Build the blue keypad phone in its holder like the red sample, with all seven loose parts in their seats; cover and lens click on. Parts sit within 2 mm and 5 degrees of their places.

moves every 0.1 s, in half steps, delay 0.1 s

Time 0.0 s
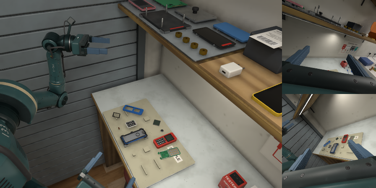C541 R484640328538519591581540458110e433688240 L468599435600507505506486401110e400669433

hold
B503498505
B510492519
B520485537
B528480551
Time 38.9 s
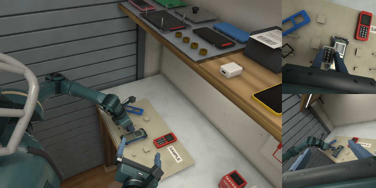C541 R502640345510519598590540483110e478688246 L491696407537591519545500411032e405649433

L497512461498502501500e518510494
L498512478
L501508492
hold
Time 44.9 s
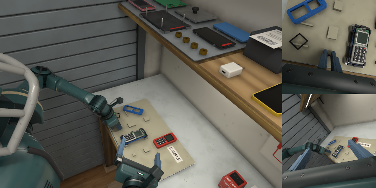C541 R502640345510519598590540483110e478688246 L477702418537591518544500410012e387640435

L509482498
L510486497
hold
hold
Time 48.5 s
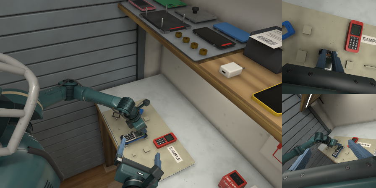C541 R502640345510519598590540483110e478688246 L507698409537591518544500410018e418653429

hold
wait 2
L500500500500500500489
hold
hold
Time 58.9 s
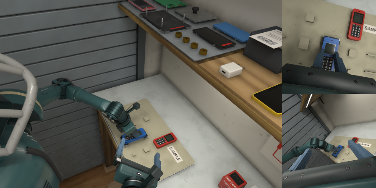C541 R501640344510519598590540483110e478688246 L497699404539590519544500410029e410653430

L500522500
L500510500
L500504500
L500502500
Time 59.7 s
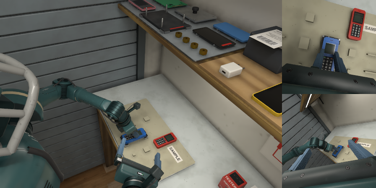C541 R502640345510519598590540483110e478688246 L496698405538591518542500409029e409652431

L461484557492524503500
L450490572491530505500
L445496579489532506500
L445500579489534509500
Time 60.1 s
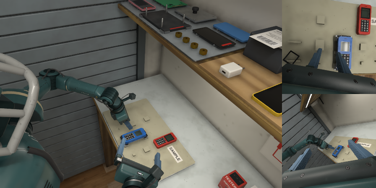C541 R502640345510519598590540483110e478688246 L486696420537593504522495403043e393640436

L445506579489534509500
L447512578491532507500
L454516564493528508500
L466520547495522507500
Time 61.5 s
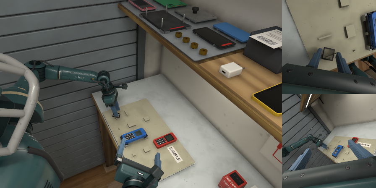C541 R502640345510519598590540483110e478688246 L471703440527595486493488401043e384633436

L499510498
L500506500
hold
L500502500
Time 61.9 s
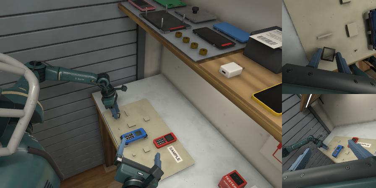C541 R502640345510519598590540483110e478688246 L471705440527595486493488401043e384634436

hold
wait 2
L500500500500500500492
hold
hold
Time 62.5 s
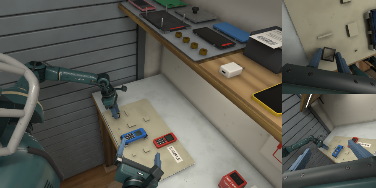C541 R502640345510519598590540483110e478688246 L471705440527595486493488401037e384634436

hold
L500494500
L503486500500500500497
L506482501
L510482497
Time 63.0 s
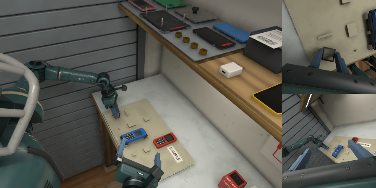C541 R502640345510519598590540483110e478688246 L471703440527595486493488401037e384633436

L511486494
hold
hold
hold
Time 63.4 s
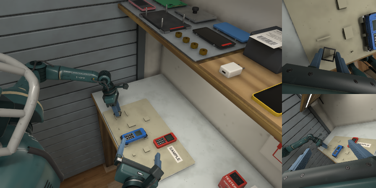C541 R502640345510519598590540483110e478688246 L473701440527595486493488401037e385634436

L508482491500494497500
L520466477503484495500
L538464457507476492500
L555470437508472491500
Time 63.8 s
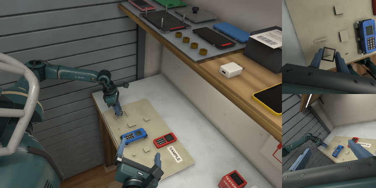C541 R502640345510519598590540483110e478688246 L477695434532594492504490401037e385633436

L563480425509470488500e544526501
L566488422509470488500e557534498
L566498422510468490500
L563506425510468490500
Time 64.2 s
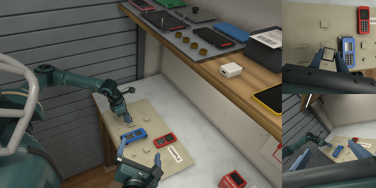C541 R502640345510519598590540483110e478688246 L492692417540592507526496404037e398642436

L553512438508472491500
L540516453508478494500
L523518471506484495500
L512516486503488498500
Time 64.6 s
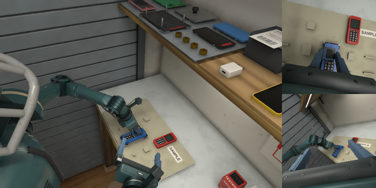C541 R502640345510519598590540483110e478688246 L501696406542589519542500409037e411651431

L502512496502494499500
L500504500
hold
L500500500
hold
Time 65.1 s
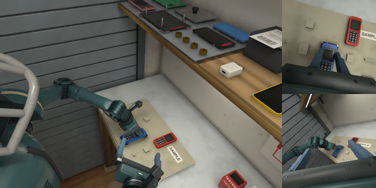C541 R502640345510519598590540483110e478688246 L501697406542588521545500411037e412652430

hold
L500504500500500503500
L500506500498500504500
L500506500
L500504500
hold
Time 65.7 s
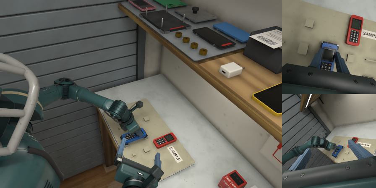C541 R502640345510519598590540483110e478688246 L501698406541589520545500411037e412652430

hold
hold
L500500500500500500506
hold
hold
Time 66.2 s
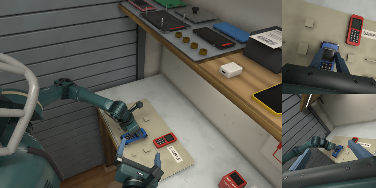C541 R502640345510519598590540483110e478688246 L501698406541589520545500411042e412653430

hold
L500496500
L500486500
L500484500
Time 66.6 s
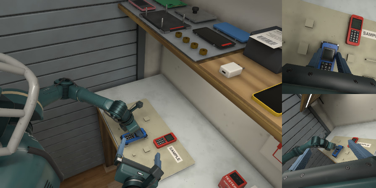C541 R502640345510519598590540483110e478688246 L501697406541589520545500411043e412652430

hold
hold
hold
L500500500500500500472
hold
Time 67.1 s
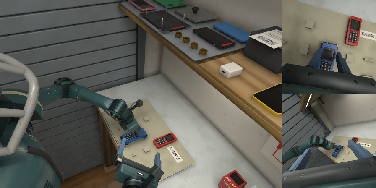C541 R502640345510519598590540483110e478688246 L501696406541589520545500411038e412652430

hold
hold
hold
hold
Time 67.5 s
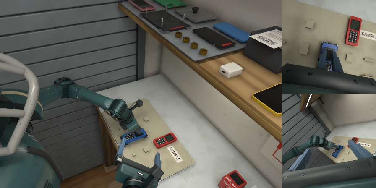C541 R502640345510519598590540483110e478688246 L501696406541589520545500410015e412652430

L501504502
L505512503
L507518502
L503520500
L500522500
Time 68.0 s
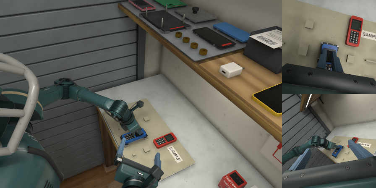C541 R502640345510519598590540483110e478688246 L502698406541589520545500410015e413653430

L500528500
L500530500
hold
L501522502
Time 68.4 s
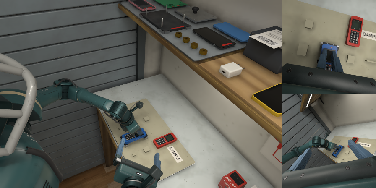C541 R501640344510519598590540483110e477688246 L502699406542588521545500411015e412653430

L501508502
L501502502
hold
hold
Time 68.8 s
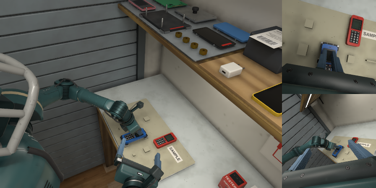C541 R502641345510519598590540483110e478688246 L502699406541589520545500410015e413653430

hold
hold
L500484500500500500540
L497464500500500500540
L491436495500500503539
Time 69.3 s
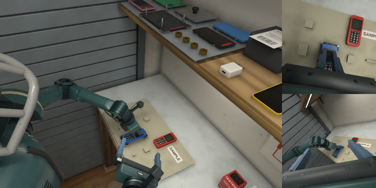C541 R502640345510519598590540483110e478688246 L502696406541589520545500410025e413652430

L483416491
L472410487498500504500
L466416483
L468434482e500470510
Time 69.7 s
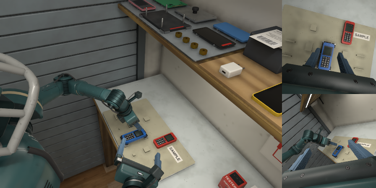C541 R502640345510519598590540483110e478688246 L497678404539590519545500410060e414645433

L474456487
L485478494
hold
L500500500
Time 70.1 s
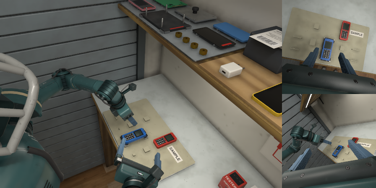C541 R502640345510519598590540483110e478688246 L492670402539590519544500410060e413642434

hold
hold
hold
hold
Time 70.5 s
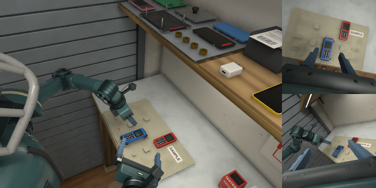C541 R502640345510519598590540483110e478688246 L492670402538590519545500410060e413642434

hold
hold
hold
hold
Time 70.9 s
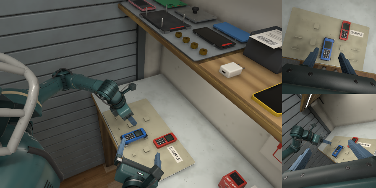C541 R502640345510519598590540483110e478688246 L492670402538590519545500410060e413642434

done
